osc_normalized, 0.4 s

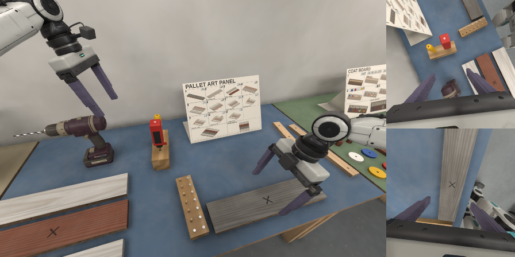R 406 -243 109, -7 25 -96, -96 -26 0, 128. L 604 290 306, 0 -23 -97, -100 1 -1, 100. Base. Head 0 40. Camera 155 0 576, 77 0 -64, 0 -100 0

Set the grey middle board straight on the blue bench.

[0.048, -0.148, -0.376, -0.015, -0.001, -0.011, -0.87, 0.000, 0.000, 0.000, 0.000, 0.000, 0.000, -0.56, 0.000, 0.000, 0.000, 0.000, 0.000]
